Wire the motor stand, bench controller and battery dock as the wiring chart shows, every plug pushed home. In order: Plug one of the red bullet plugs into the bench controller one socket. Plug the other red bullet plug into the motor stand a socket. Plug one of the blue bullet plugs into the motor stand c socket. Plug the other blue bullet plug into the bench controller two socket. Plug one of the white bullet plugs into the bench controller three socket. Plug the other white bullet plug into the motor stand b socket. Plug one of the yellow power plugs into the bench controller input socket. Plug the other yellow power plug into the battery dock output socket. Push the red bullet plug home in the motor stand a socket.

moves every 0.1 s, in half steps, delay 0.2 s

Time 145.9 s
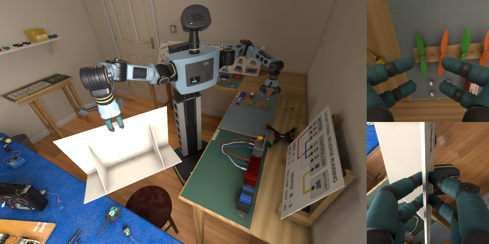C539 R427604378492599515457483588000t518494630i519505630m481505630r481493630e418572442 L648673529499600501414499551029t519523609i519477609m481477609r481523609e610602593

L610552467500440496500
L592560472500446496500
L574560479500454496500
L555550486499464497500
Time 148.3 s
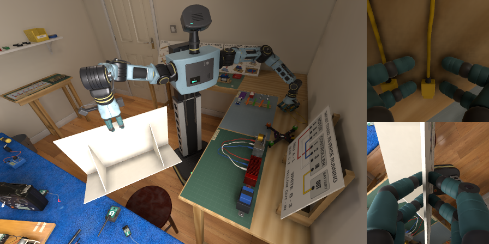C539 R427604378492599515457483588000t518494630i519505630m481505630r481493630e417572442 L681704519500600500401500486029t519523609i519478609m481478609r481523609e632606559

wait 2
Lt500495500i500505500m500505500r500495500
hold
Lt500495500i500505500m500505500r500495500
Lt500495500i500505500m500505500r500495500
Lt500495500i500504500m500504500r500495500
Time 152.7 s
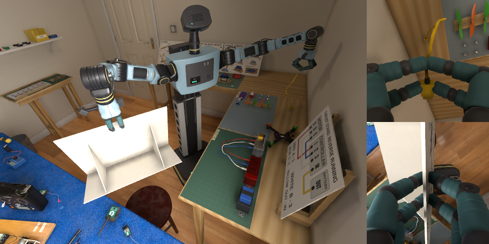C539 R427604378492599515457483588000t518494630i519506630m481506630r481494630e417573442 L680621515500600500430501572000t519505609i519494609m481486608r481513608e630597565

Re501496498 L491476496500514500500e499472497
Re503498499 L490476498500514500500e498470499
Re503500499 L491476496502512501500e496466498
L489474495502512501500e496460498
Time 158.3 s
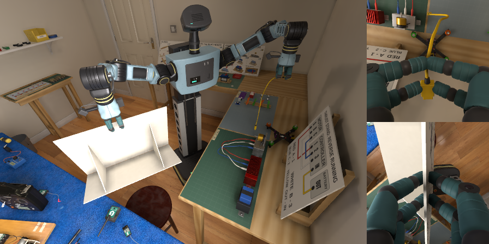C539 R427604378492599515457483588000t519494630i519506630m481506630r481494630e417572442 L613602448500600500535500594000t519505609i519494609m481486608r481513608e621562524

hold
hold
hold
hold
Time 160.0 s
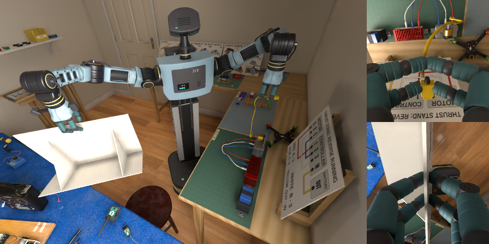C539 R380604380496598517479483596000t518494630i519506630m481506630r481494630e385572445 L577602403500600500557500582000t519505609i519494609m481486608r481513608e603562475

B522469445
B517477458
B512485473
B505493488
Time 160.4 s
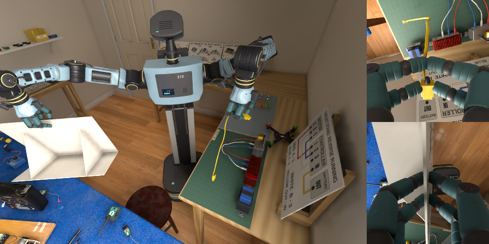C539 R343605391500599517498483598000t518494630i519506630m481506630r481494630e362573454 L541602376500600500571499570000t519505609i519494609m481486608r481513608e581562441

hold
hold
hold
hold
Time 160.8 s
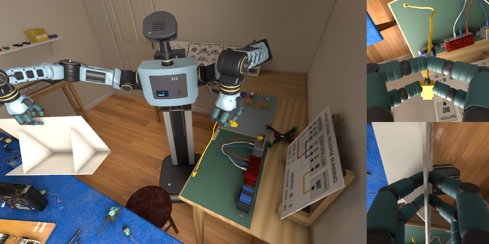C539 R335604395500599517503483599000t518494630i519506630m481506630r481494630e356572457 L533602370500600500575500567000t519505609i519494609m481486608r481513608e575563433

hold
hold
hold
hold
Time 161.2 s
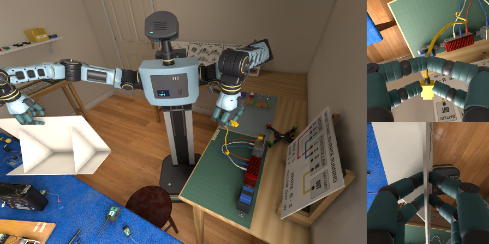C539 R335605395500599517503483598000t518494630i519506630m481506630r481494630e356572456 L532602370500600500575500567000t519505609i519494609m481486608r481513608e574562433

L505500504
hold
hold
hold
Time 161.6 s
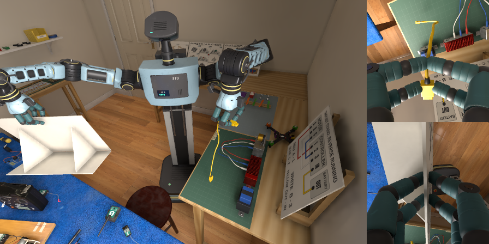C539 R335604395500599517503483598000t518494630i519506630m481506630r481494630e356572456 L533602370500600500575500567000t519505609i519494609m481486608r481513608e574562433

hold
hold
hold
hold
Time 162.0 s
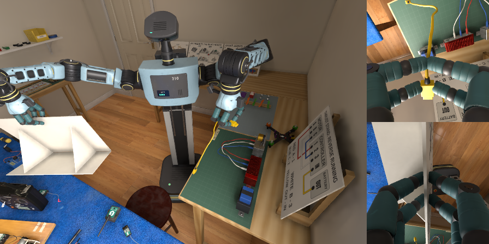C539 R335604395500599517503483598000t518494630i519506630m481506630r481494630e356572456 L532602370500600500575500567000t519505609i519494609m481486608r481513608e574563433

hold
hold
hold
hold
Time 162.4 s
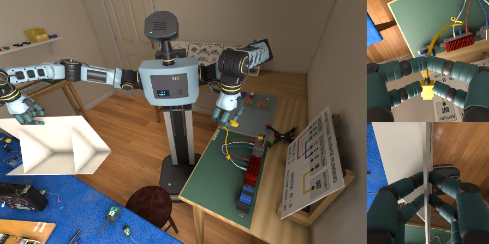C539 R335604395500599517503483598000t518494630i519506630m481506630r481494630e356572456 L532602370500600500575500567000t519505609i519494609m481486608r481513608e574563433

hold
hold
hold
hold
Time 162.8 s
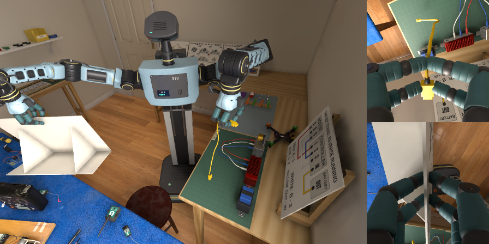C539 R335604395500599517503483598000t518494630i519506630m481506630r481494630e356572456 L532602370500600500575500567000t519505609i519494609m481486608r481513608e574563433

hold
hold
hold
hold
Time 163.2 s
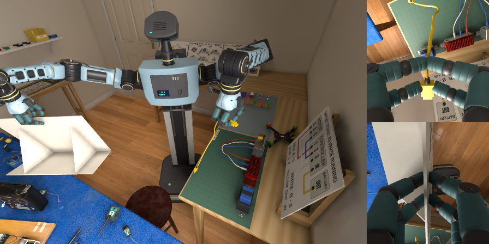C539 R335604395500599517503483598000t518494630i519506630m481506630r481494630e356572456 L532602370500600500575500567000t519505609i519494609m481486608r481513608e574563433

hold
hold
hold
hold
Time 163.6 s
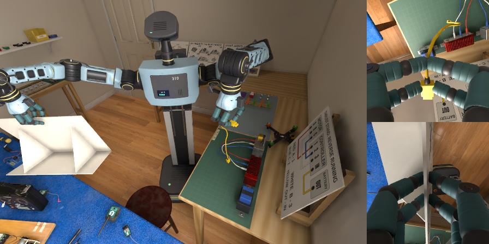C539 R335604395500599517503483598000t518494630i519506630m481506630r481494630e356572456 L532602370500600500575500567000t519505609i519494608m481486608r481513608e574563433

hold
hold
hold
hold
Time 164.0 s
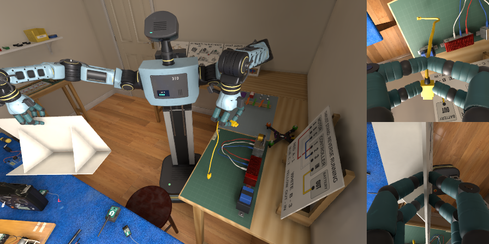C539 R335604395500599517503483598000t518494630i519506630m481506630r481494630e356572456 L532602370500600500575500567000t519505609i519494608m481486608r481513608e574563433

hold
hold
hold
hold
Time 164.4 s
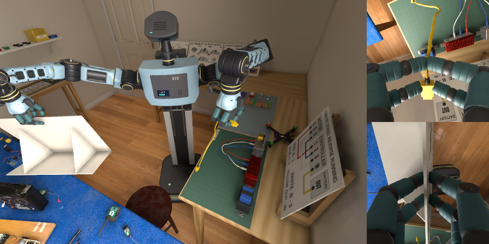C539 R335604395500599517503483598000t518494630i519506630m481506630r481494630e356572456 L532602370500600500575500567000t519505609i519494608m481486608r481513608e574563433

hold
hold
L515518482500494500500
L526538461500486500500
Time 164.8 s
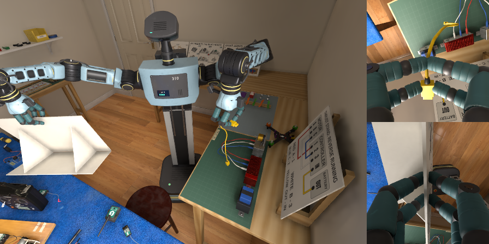C539 R335604395500599517503483598000t518494630i519506630m481506630r481494630e356572456 L532602370500600500575500567000t519505609i519494608m481486608r481513608e574563433

L536558444500480500500
L541568439500476500500
L535580448498476499500
L526588463498478499500e497528479
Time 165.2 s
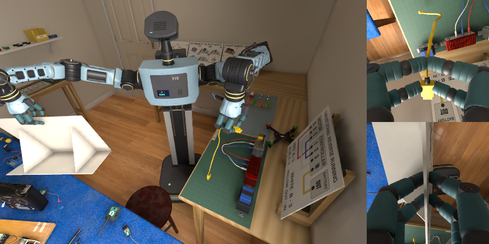C539 R335604395500599517503483598000t518494630i519506630m481506630r481494630e356572456 L535607365500600501570500571000t519505609i519494608m481486608r481513608e574565430

L513596482498484499500e504528486
L503602497498486499500e509530489
L498604505497488501500e516542490
L496604509497488501500e518546490
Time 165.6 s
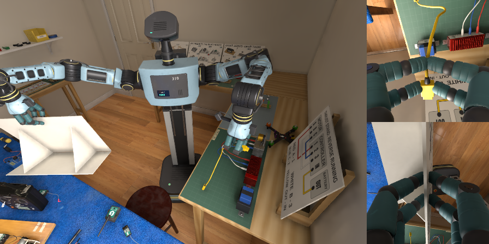C539 R335604395500599517503483598000t518494630i519506630m481506630r481494630e356573456 L540622357500600501560499580000t519505609i519494608m481486608r481513608e573570426

L495604511499490502500e513544491
L494602513499490502500
L493602515499490502500
L494602517498490499500
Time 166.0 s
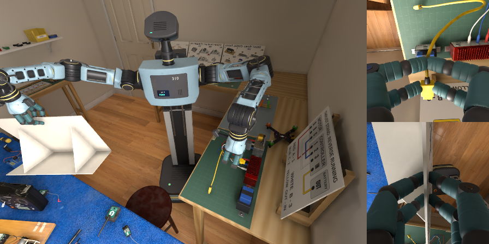C539 R335604395500599517503483598000t518494630i519506630m481506630r481494630e356572456 L539641357500600500554500584000t519505609i519494608m481486608r481513608e576577424

L495602522498492499500e510548493
L496600527499494502500e510550493
L498598534499496502500e510542498
L500596539e511542501
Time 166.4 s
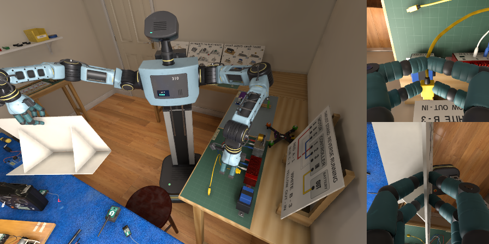C539 R335604395500599517503483598000t518494630i519506630m481506630r481494630e356572456 L538660360501600500549499587000t519505609i519494608m481486608r481513608e577584423

L500594544e514546504
L502594545
L506586545
L510576546
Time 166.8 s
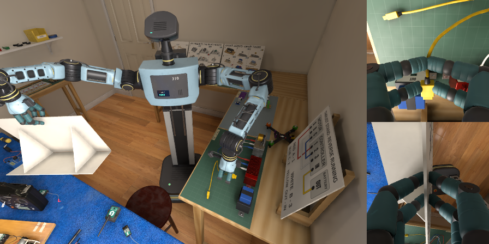C539 R335604395500599517503483598000t518494630i519506630m481506630r481494630e356573456 L537677366500600500548499588000t519505609i519494608m481486608r481513608e579592423

L517558550e524534520
L523542550e527530528
L530530551
Rt501529480i499460465 L533524548
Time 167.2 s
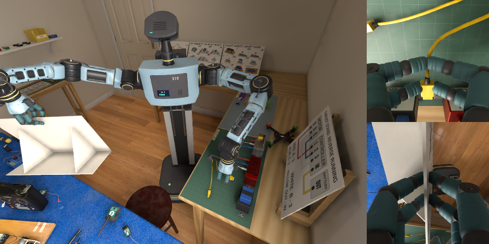C539 R335604395500599517503483598000t518494630i519506630m481506630r481494630e356573456 L538692375500600500548500588000t519505609i519494608m481486608r481513608e583600426

L533522548
L529518542e526514534
L520512529e519518526
Le509510513
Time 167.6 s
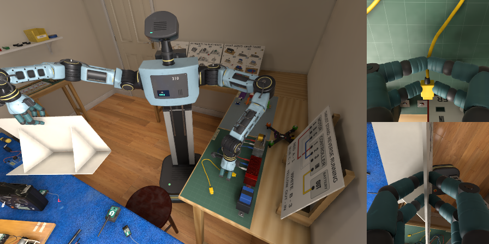C539 R335604395500599517503483598000t519494630i519506630m481506630r481494630e356573456 L544697383500600500548500588000t519505609i519494608m481486608r481513608e588602433

hold
hold
hold
hold
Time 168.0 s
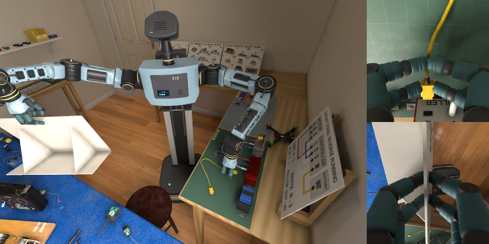C539 R335604395500599517503483598000t519494630i519506630m481506630r481494630e356572456 L545698385500600500547500588000t519505609i519494608m481486608r481513608e590603434

hold
L504498502
hold
hold
hold
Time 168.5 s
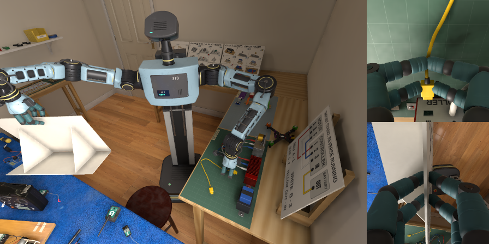C539 R335604395500599517503483598000t519494630i519506630m481506630r481494630e356572456 L545698385500600500548500588000t519505609i519494608m481486608r481513608e590603434

L518500495500502500500
L532498488501504503500
L537498486
L532498488501502503500
L524500491
